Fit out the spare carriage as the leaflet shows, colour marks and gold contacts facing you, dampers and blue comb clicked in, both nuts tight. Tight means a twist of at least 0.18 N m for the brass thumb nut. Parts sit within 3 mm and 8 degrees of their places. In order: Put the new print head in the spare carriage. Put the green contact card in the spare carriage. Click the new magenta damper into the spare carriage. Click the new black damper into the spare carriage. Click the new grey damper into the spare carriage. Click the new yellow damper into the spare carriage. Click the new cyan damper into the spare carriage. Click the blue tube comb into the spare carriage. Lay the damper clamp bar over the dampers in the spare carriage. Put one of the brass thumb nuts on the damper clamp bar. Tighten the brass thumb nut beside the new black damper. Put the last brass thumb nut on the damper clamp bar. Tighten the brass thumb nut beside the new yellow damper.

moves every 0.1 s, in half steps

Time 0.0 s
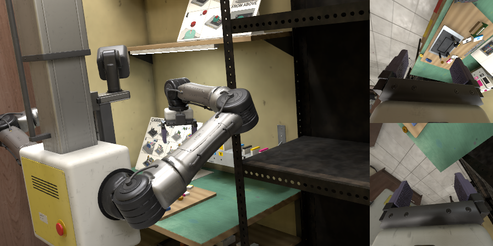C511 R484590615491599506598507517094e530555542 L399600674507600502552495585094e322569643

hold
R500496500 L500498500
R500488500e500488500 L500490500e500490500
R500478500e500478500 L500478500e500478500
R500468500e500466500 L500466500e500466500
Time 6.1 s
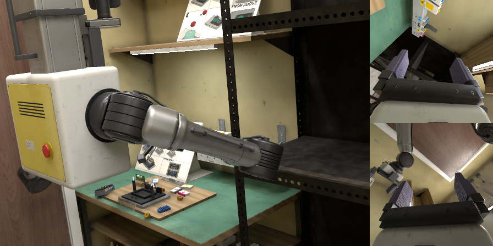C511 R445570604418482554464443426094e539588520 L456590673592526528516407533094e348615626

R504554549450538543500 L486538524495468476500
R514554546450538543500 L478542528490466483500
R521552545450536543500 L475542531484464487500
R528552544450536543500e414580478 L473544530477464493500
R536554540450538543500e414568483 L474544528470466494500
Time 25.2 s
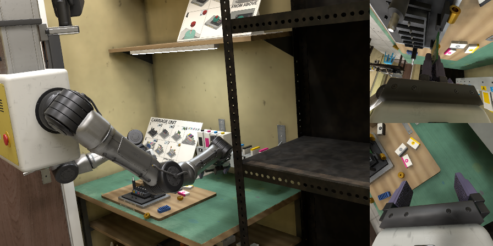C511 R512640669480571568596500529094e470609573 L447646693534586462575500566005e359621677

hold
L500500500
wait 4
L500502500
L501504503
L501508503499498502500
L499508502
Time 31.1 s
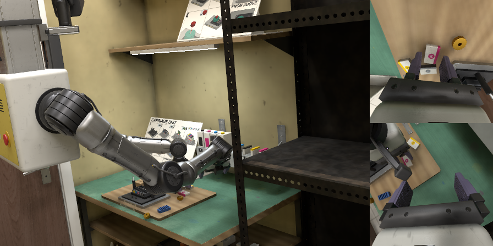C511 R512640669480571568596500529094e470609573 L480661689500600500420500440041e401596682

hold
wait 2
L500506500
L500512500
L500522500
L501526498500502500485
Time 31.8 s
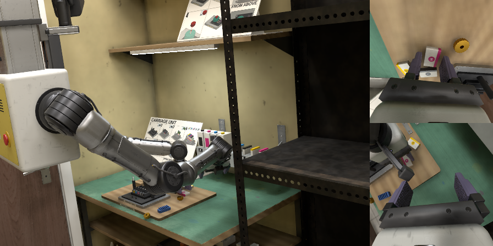C511 R512640669480570568596500529094e470609573 L480665689500600500420500440041e401597680

L500522500
L500514500
L500508500
hold
hold
L500500500500500500494
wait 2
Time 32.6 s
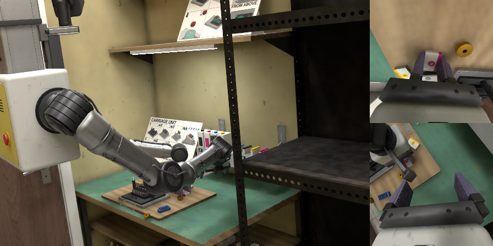C511 R512640669480570568596500529094e470609573 L480667689500600500419500441029e402597679

L497492501498498499500
L497482501496494500500
L495472502487484501500
R499500502 L495466502475472503500
R488496508500496500500 L489468506464462505500
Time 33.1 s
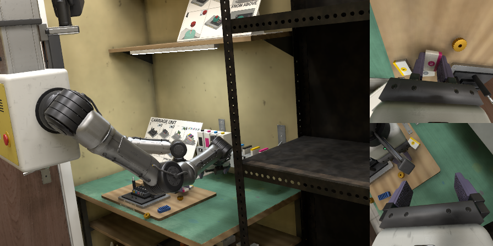C511 R512640669480570568596500529094e470609573 L479662689500599490427493432029e401596681

R474492516502492501470 L489472506457456504500e491492516
R452482528505484504500 L487476506457454504500e490494515
R431474537509476506500 L489476506457454504500
R419468545512468507500 L489478506455454504500
R414468547512464507500 L488480508455454504500
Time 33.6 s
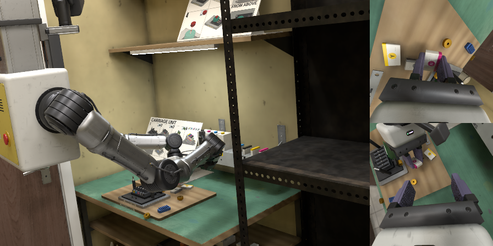C511 R498634677466566567589501545077e467608579 L476655691509588453461460417029e397596685

R415474550512466507500 L490478509457456504500
R421484550510468506500 L490478509457454506500
R434502547509476506500 L490478509457454504500
R448516539505486504500 L491478511455454504500
R468520526502494501500 L491478511455454504500
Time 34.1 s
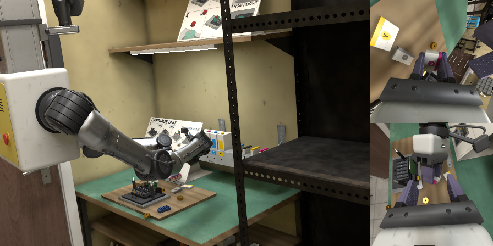C511 R478632689446558562576500566064e461602590 L473649693531564430496427432029e390601686

R483514515 L493478512457454504500
R496508505500500500500 L493478512457456504500
L496480511458456502500
L502488501466464504500
L511496489475474503500
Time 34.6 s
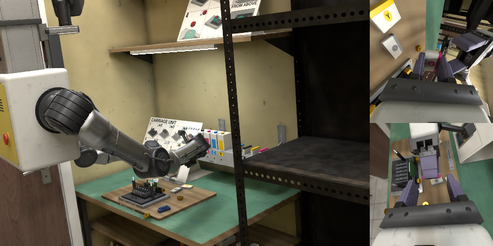C511 R476634691446557561575500566064e460601592 L472644696556540428519409464029e379609684

L518500483487486501500
L515504484
L507504492
L501502498500500500500
L500500500
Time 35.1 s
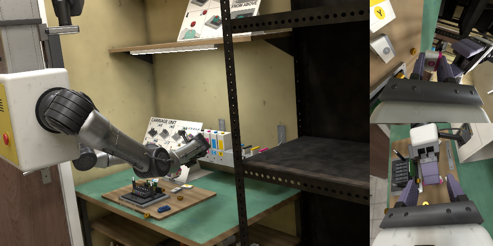C511 R476634691446557561575500566064e460601592 L474644693562535430523406474029e379611682

hold
hold
R497504503
R493510508
R488516513
R487520516502500501478
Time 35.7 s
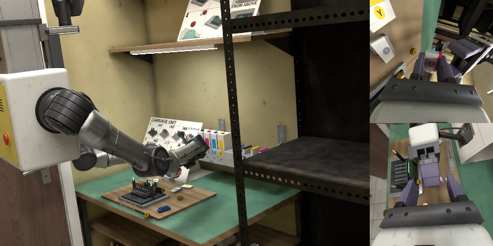C511 R475636693446557561575500566064e460600594 L475644693562535430523406474029e379611682

R488518514
R492512510
R496506505
hold
R500500500
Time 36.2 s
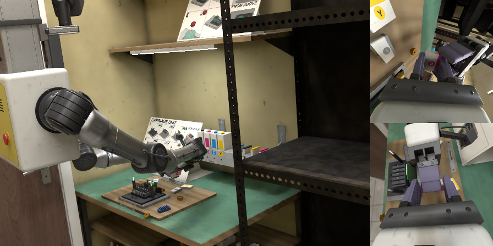C511 R473639695445557562575500566049e458598596 L475644693562535430523406474029e379611682

hold
hold
R500500500500500500490
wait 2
L500500500500500500510
L500500500500500500509
hold
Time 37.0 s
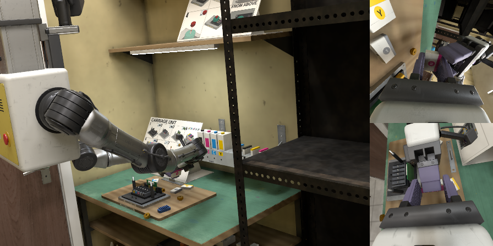C511 R473639695445557562575500566049e458598596 L475644693562535430523406474031e379611682

hold
hold
hold
L495498507
L485492516
R504502495 L478488523
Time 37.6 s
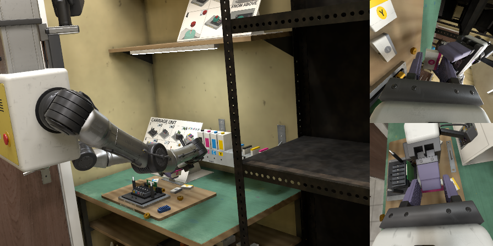C511 R473639695445557562575500566049e458598596 L473644695562535430523406474038e378611682

R512508486 L476488527
R515508484 L483490521
R508504490
hold
hold
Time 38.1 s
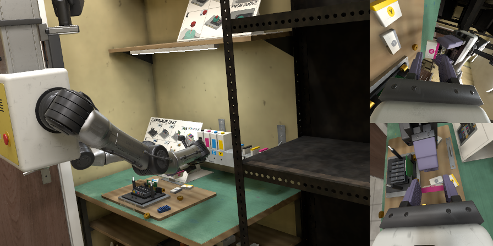C511 R475640692445557562575500566049e459599595 L470642699562535430523406474038e376611685

L498500499
hold
hold
L492500510500496504500e487496512
L484502519503494514500e477494519
L469504533507490526500
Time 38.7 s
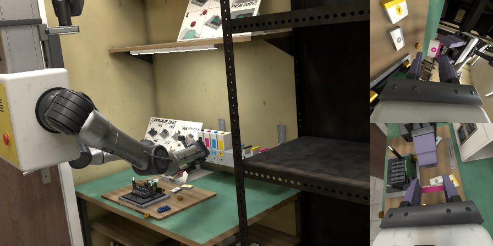C511 R475640692445557562575500566049e459599595 L468642701562538432528408474038e373610687

R498500499 L459502542508486538500
R486496498499500497500 L453504546509482547500
R468490498495500496500 L453504548509480551500
R441486498490500492500e477538476 L453504548511480554500
R418484495486498488500 L453502548512480555500
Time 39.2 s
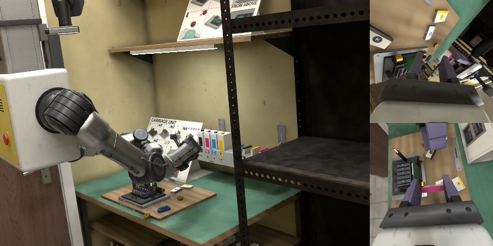C511 R466638692449563559575500566049e456605591 L455643714547571447571435475038e364604695

R402488493483498484500 L452502545512480555500
R395496492481500484500 L449502546511480554500
R395510492479500483500 L451502547511480552500
R405520494481500484500 L451500547511480552500
R426532496486498488500 L452500545510482549500
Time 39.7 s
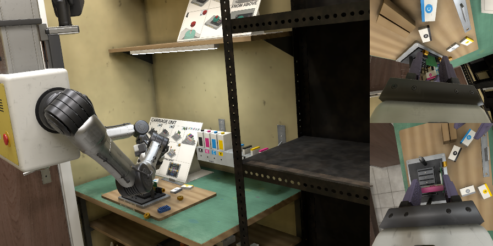C511 R441639690459578547575500566049e445613589 L443643725518590461596475485038e364595702

R450540495490498492500 L452498543509484542500
R474534496493500495500 L462498534507488531500
R490522498 L474500522503494519500
R500510500 L489500511501498509500
hold
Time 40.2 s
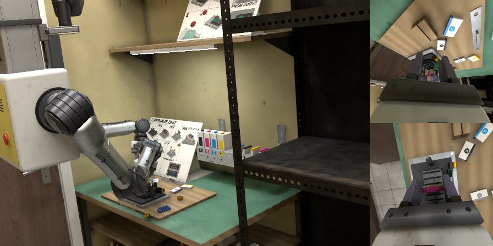C511 R434646689462582543575500567049e440615589 L434643733498594466600500494038e366591705

L500500500
hold
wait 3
R500502500
R500504500
R500508500
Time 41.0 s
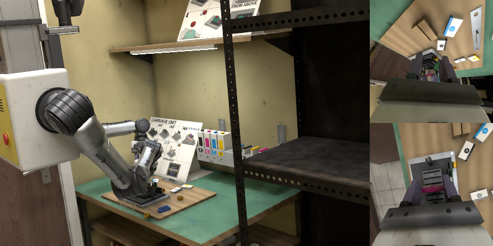C511 R434647689462582543575500567049e440615589 L434643733498594466600500494038e366591705

R500510500
R500510500
R500510500
R500510500
R500510500
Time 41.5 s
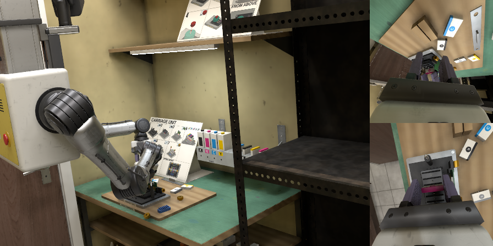C511 R434649689462582543575500567049e440615589 L434643733498594466600500494038e366591705

R500514500e507500499
R500518500e512498498
R501520498e510500497
hold
hold
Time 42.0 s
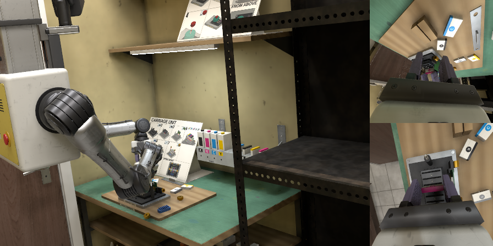C511 R435649689461582543575500567049e442614588 L434643733498594466600500494038e366591705

hold
R501510498
R501502498501500498513
hold
R500500500
hold
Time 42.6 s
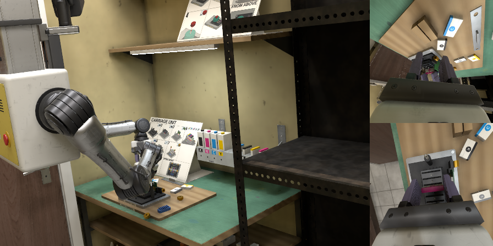C511 R435649689462582543575500567051e442615588 L434643733498594466600500494038e366591705

R500500500
hold
hold
hold
R501490498 L506508490504496500497
R505478498 L516518476509490499500
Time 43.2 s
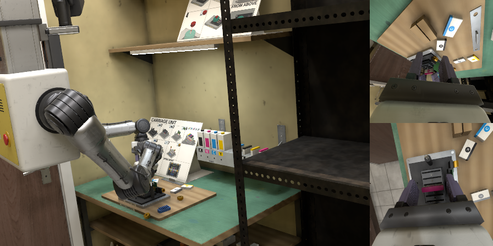C511 R435648689462582543575499567062e442615588 L435644732499595468600500496038e366591705

R517460490 L529536460514482502500
R533446481500502500500 L537550450519476501500
R556440469500506500500 L534560453519476501500
R570446459497506501500 L523562464515482500500
R581456453497506501500 L512546481509490499500
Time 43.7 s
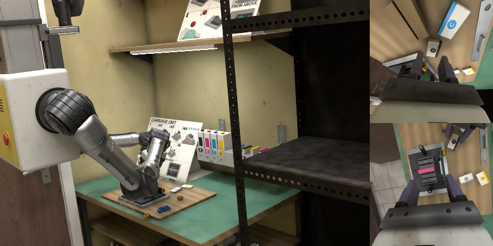C511 R446635683464582544577500564062e449615584 L442657722502598481599501514035e366600699

R586462453500506500500e552498463 L505528493504496500500
R586472453500506500500e550498462 L502512501
R578478456500506500500e542498465
R557488467
R537492478500502500500
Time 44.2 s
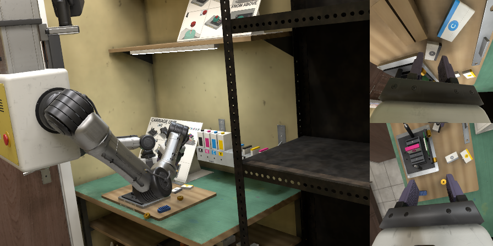C511 R467628671466582546580500560062e461614575 L443661721503599483599500515035e367601697

R519498490
hold
hold
hold
L500506500
L500514500
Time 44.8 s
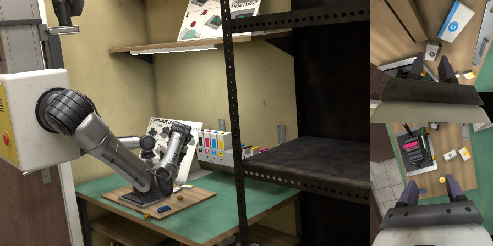C511 R469628670466582546580500560062e462614574 L443661721503599483599500515035e367601697

L500522500
L502526501500498500490
L502522501
L499514502
L499506502
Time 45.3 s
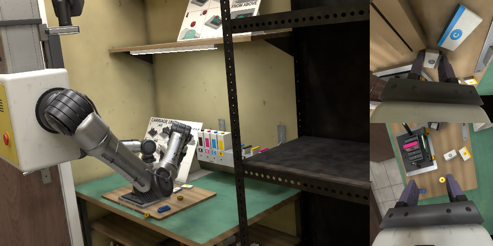C511 R469628670466582546580500560062e462614574 L443666721503599483599500516035e369603696

L500502500
Le499494504
hold
L500500500500500500494
hold
hold
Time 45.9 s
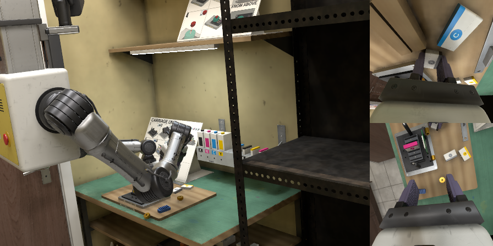C511 R469628670466582546580500560062e462614574 L443666721503599483599500516029e369602696

R498492506507498505503 L500490500499502497500
R495482513514496512500 L500478500498504495500
R489470522524492521500 L501456496496508488500
R486464529531490525500 L506436491491516479500
R483472532530492523500 L509426484487524467500
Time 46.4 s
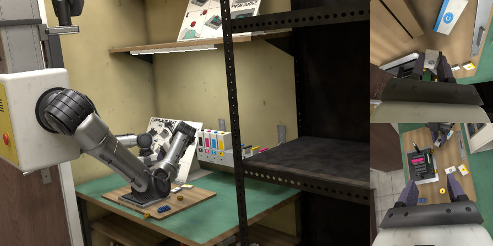C511 R466621675451566557576500565065e460615576 L444656719513597478599488507029e364601698

R481488531523494518500 L511426478484530459500
R482502523513496510500 L512432470483532456500
R488508514505498504500 L514440465482534454500
L517448457483534452500
R499502502 L517452453483534452500
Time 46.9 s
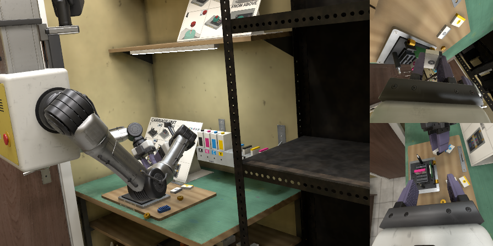C511 R463622679446557561575500567065e456615579 L447639710541580456584448483029e354602699

L517458448482534454500
R500500500 L518464445482534454500
L521470444483534452500
L522478440483534452500
L525486439483532456500
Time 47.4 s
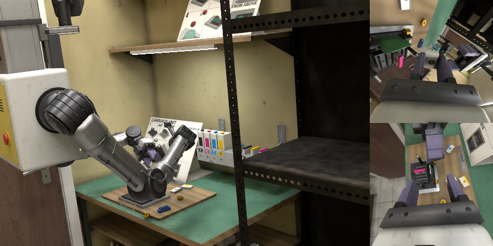C511 R463622679446558561575500566065e456615579 L452631695552550431546416473029e354609693

L528492436484530459500
L530500441489524468500
L532508448493516480500
L526508463496508490500
L515506478
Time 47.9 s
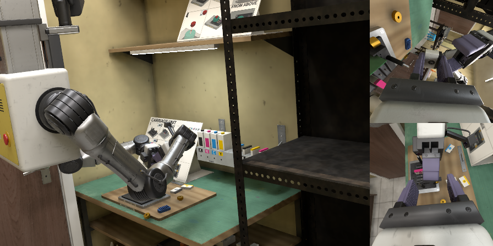C511 R463622679446558561575500566065e456615579 L460631683549534419523406474029e363614686

L506504491
hold
hold
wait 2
R497502501
R496506505
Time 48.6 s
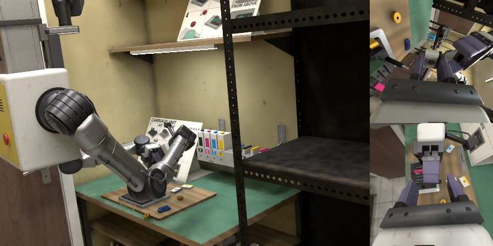C511 R463622679446558561575500566065e456615579 L460632682549534419523406475029e363614685

R493512508
R489516511
R487518512
R487516512500500500477
R490512509
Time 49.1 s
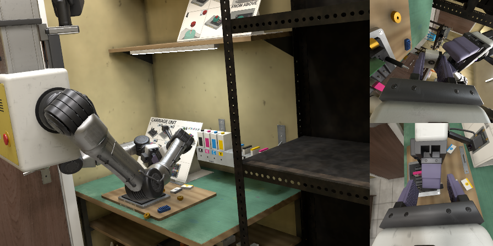C511 R460626682446557561575500567065e454615580 L460632682549534419523406474029e363614685

R494508504
R497504501
hold
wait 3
R499500502500500500490
hold
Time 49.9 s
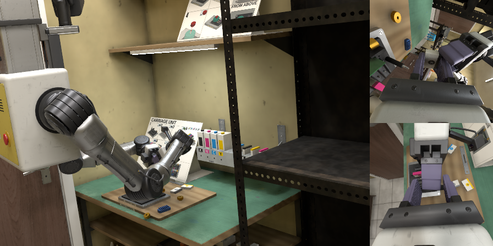C511 R460627683446558561575500566049e453615580 L460632682549534419523406475029e363614685

hold
R500500500
L501500498500500500510
L500500500500500500509
hold
hold
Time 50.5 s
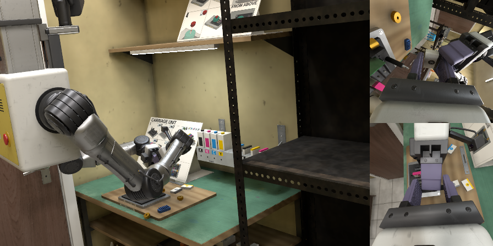C511 R460627683446558561575500566049e453615580 L460632682549534419523406475039e363614685

hold
hold
L496498505
L487492516
R504502495 L479488524
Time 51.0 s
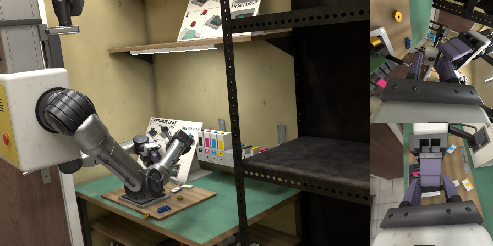C511 R460627683446557561575500566049e453615581 L458631684549534419523406475038e362614686

R512506487 L476486527
R515508484 L481490520
R509506489
hold
hold
hold
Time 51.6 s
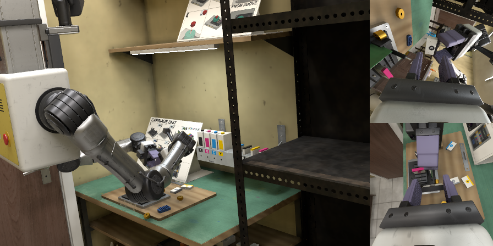C511 R462628680446557561575500566049e454616578 L455629687549534419523406475038e360613688

L496502511502498505500
L490506526506494513500
L482512545509486525500
R497500501 L477516557513482538500e479470537
R486502503497500497500 L473520562516478545500e482464540
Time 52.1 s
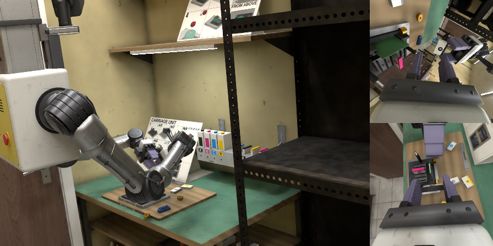C511 R461628680446558561575500566049e454616578 L451632697548550428545416471038e357609693

R470504505492500493500 L472522564517476550500e485462537
R445512508484500487500 L473524562516474552500
R426524511479500483500 L471524562518474552500
R424540512476498479500 L471522562518476551500
R432556509475498477500 L469522561518476551500
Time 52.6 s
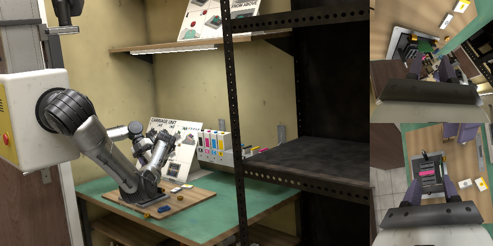C511 R445635683456575549574500567049e449617581 L443638714531579448584452476038e356599701

R453562505480500481500 L471522562518476552500
R473558502487500488500 L469520561518476551500
R489542500493500495500 L471516562518476546500
R498524499 L472514558514480540500
L477510547510486530500
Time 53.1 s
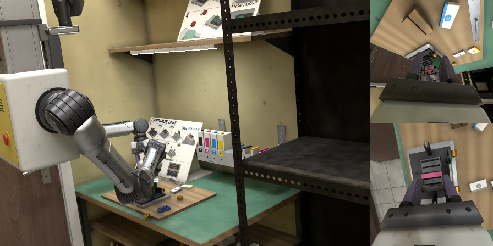C511 R440646683462582543574500567049e444617583 L435643730503593464599494492038e363592705

L485506533508492518500
R500500500 L491504516503496508500
Re507498499 L497502503501500503500
hold
hold
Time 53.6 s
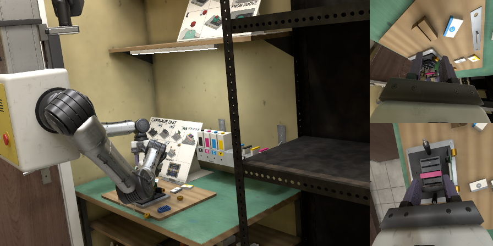C511 R440647683462582543574500567049e445617583 L434643733498594466600500494038e366590706

hold
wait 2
R503502499
R503506499500502500500
R501508498
R500510500
